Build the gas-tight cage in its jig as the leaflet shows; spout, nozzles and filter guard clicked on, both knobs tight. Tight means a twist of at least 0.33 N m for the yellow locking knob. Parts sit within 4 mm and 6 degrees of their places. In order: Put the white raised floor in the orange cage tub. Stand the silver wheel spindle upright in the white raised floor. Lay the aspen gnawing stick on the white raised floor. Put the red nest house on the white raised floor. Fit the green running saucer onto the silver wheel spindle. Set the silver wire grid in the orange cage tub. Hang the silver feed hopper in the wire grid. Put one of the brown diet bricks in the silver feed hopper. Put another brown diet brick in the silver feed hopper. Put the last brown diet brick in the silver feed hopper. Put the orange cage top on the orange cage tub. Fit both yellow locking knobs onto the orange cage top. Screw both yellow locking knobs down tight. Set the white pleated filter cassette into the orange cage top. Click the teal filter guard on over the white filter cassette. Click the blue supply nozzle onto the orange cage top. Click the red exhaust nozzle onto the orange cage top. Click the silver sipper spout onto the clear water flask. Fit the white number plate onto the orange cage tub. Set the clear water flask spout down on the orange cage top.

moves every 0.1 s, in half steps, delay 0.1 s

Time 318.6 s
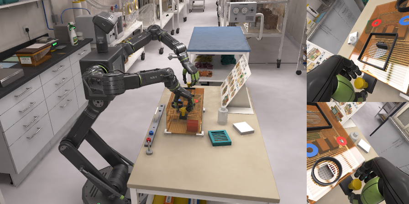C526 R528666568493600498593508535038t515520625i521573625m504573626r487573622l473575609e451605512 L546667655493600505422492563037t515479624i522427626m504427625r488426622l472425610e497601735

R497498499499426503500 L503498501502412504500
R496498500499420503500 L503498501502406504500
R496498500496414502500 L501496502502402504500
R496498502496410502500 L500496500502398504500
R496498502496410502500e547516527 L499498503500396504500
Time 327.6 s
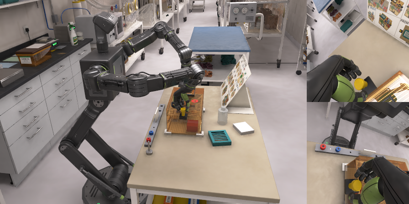C526 R528666567514599491422517560037t515521625i521573625m504573626r487573622l472575609e475615529 L548667656495598483480482404037t515480625i521427625m504427625r488427622l473424609e508591703

R497498499497444499500 L496498502500446500500
L496498502500482500500
R498496501498498501500
hold
hold
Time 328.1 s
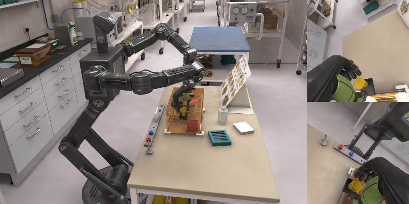C526 R528666567516599495406517530037t515521625i521573625m504573626r487573622l472575609e478614534 L547667657502599483514483402037t515480625i521427625m504427625r488427622l473424609e509593699

Rt500506500i500492500m500495500r500494500l500496500 Lt500495500i500505500m500505500r500506500l500505500
Ri500491500
Ri500495500m500494500r500494500l500495500 Lt500495500i500505500m500505500r500506500l500505500
Rt500505500i500496500m500494500r500495500l500495500 Lt500495500i500505500m500505500r500505500l500505500
Rt500502499i500498499m500499499r500494500l500492500 Lt500496500i500505500m500505500l500505500
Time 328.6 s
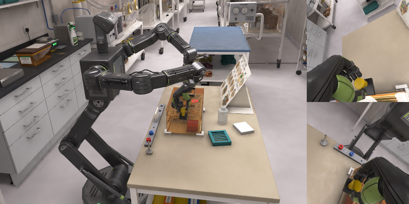C526 R528666567516599495406517530025t515526625i521566625m504567626r487567622l472570609e479614534 L547667656502599483513483402027t516475625i521432625m504432625r488433622l473429609e509593699

Rt501512496i500493498m500498498l500494500 Lt500499500i500502500m500501500r500504500l500505500
Rt502521493i500489497m500496498 Lt500489497i500505499m500502499r500503500l500504500
Rt502523492i500488496m500494498 Lt502476492i500511497m500505498
Ri499488496 Lt503470488i499514495m501507497
Rt502522493i499487496m500493498r500499500l500499500 Lt503473490
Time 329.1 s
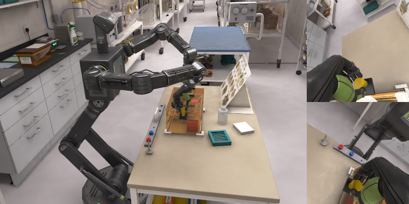C526 R528666567516599495406517530020t516530623i522564625m504566625r487561622l472564609e479614534 L547667656502599483513483402021t515471624i521435625m504435625r488438622l472436609e509593699

R496498502499512498500 L499498503500514500500i499515495m501509497r500503500l500503500
R497498503499554498500t502521493e486500482 L499498503500554500500t502475491
R497498503500594500500t502519494i499488497 L501498502498590501500t502476492i500514496m500508498l500502500
R497498503500608500500 L503498501498606501500t501478493m500507498e487492545
R500500504500610500500 L504498498497610499500t500480494i499512497m500506498
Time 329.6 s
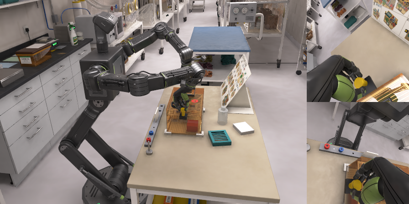C526 R528666567512598488430517570020t514530624i521564625m504566625r487560622l472563609e476614530 L547667656493598484468482407021t517471624i521435625m504436625r488441622l472439609e508592702

R502500504499612498500t503520493i499488496e454490455 L503498497499610498500t500482494i499510497m501505498
R502500504499612498500 L501498497499610498500t499484495i499509497m501504498e481508561
R503500501500612500500t503518494i499489496m501494498 L501498497498608501500t499486496i500507498
R504500500500610500500t503517495 L500498496498606501500i500508498e481520561
R504500498499608498500 L498498496498604501500t499485496i500509498m500504499
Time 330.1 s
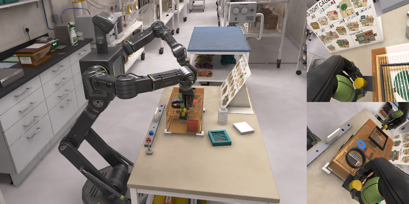C526 R527666568495598483524518595020t515530624i521564625m504566625r487560622l472563609e463612518 L547667656481598497404481478021t517472624i521435625m504436625r488441622l472439609e504593718

R501498497499602498500t503518495e465462485 L497498497497600499500t499483495
R501500497499598498500t503519494i499488496 L496498495497596499500
R501500497499594498500 L497498497500594500500t499484495
R500500496500594500500t502516495i499489497m500494498e497460512 L497498497500594500500t498485496i500508498e499530518
R500500496500596500500t502519494i499487497m500493498 L494498496498594501500t498487497
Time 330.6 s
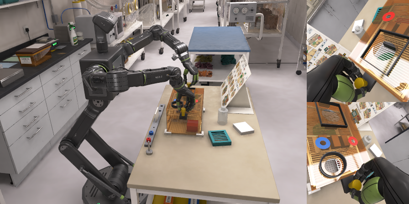C526 R528666569483598495593518531020t516530624i521565625m504567625r487560622l472563609e455601516 L547667655486598514430481569021t517472624i521435626m504436625r488441622l472439609e500602731

R499500494498598501500t502518494i499488496 L495498498498594501500t498488497i499507498m500503499
R499500494498600501500t502520493i499486495 L493500499500598500500i499506498
R499500494500602500500t502518494i499487496 L493500499500600500500t497489497m501502499
R497500493500608500500i499488496m500494498 L493498499501604502500t497490497
R497500493499610503500 L494498501501608502500t497489497
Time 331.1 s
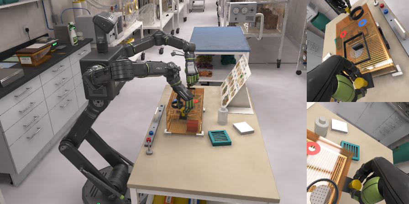C526 R528666569485598509586518451020t516530624i521565625m504566625r487560622l472563609e460595522 L546667656500598518502482598022t517472624i521435625m504435625r488441622l472439609e503610730

R495500494499612503500e549484557 L494500501501612502500t497487497i500508498m500504499e533516441
R493500494498612501500e545486557 L494500501501610502500t497485495i500510497m500505498
R493500494498612501500e543496553 L494498501501610502500t498485495
R492500497501612502500t500518494e540508546 L495498502501610502500
R492500497501612502500 L495498502503610501500
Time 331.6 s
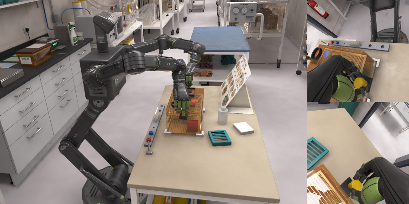C526 R529666568500598518501518402020t517529624i521564625m504565625r487560622l472563609e472591536 L547667656515599509585483550021t516471624i521435625m504435625r488441622l472439609e511615715

R492500497500600500500t500513496i500492498m500497499 L495498502503600501500t499489497i499507498m500504499
R493498499500560500500t501504499i500498500m500499500 L496498500503562501500t500497500i500502500m500501500
R494498501t501499500i500502500m500502500r500501500l500501500 Lt500501500i500498500m500499500r500499500l500499500
R494500501503504501500t502498500i500504500m500504500r500504500l500504500 Lt500503500i500496500m500496500r500496500l500496500
R496500502t501495500i500506500m500506500r500507500l500507500 L496498500t499505500i500494500m500494500r500493500l500493500
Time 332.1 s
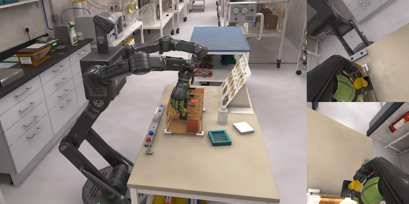C526 R528666567510598515447517417025t516526624i521565625m504567625r487562622l472564609e477594541 L547667656517599500598483496025t517474625i521433625m504434625r488440622l472438609e514615706

Rt500494500i500509500m500506500r500511500l500511500 Lt499507500i500494500m500493500r500487500l500489500
Rt499494500i500506500r500510500l500509500 Lt498506500l500490500
Rt499497500i500503500 Lt499503500l500493500
Rt499500500 Lt499500500
hold
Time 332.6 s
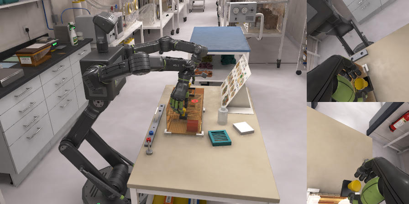C526 R528666567509598515447518417038t516520624i521573625m504573625r487574622l472575609e477594541 L546667656517599500599483496038t515480625i521427625m504427625r488427622l472425609e514615705

R498498501500490500500e500494504 L498498501500490500500e498494501
R498498501500450500500e491488495 L497498499499450498500e495496518
R500496500500410500500 L497498497499410498500
R501496502500394500500 L496498495500392500500e482502554
R499496503500392500500 L498496495500388500500
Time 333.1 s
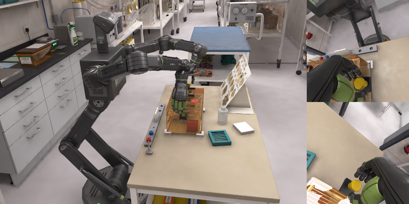C526 R528666568501598518488518402037t515521624i521573625m504573625r487574622l472575609e475592539 L546668656516598508590482539037t515479625i521427625m504427625r488427622l472425609e513615710

R499498503502392499500e462500454 L500496496500388500500
R499500503502392499500 L500498496500388500500
R499498503500392500500e458512449 L501498497500388500500e468482556
R498498501500392500500 L501498497499390498500
R498498501502398499500e457522453 L502496499499396498500
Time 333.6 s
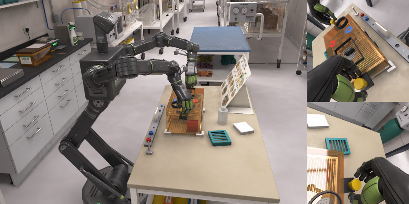C526 R528666568485598511577518439037t515521624i521573625m504573625r487574622l472575609e464593527 L546668656501598519512481597037t515479625i521427625m504427625r488427622l472425609e506613726

R496498502502404499500 L501498497499400498500e477460521
R496498502502406499500 L502498499499404498500
R496498502502408499500 L502496499498406501500e487456499
R496500502502408499500 L503498501498406501500
R496498502502408499500 L501498502500406500500
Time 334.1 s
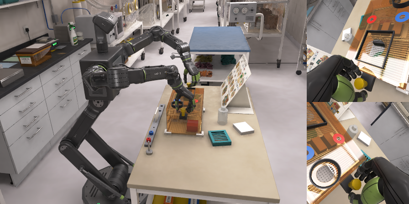C526 R528666568482598496596518522037t515521624i521573625m504573625r487574622l472575609e455600517 L547668655486598513430481569037t515479625i521427625m504427625r488427622l472425609e500603731

R496498500500406500500 L501498502500404500500
R496498500500402500500 L501498502500400500500
R496500500500400500500 L500498504502398499500
R496500500502396499500 L500498504502394499500
R496498500502394499500e545522528 L500498504500392500500e523480433
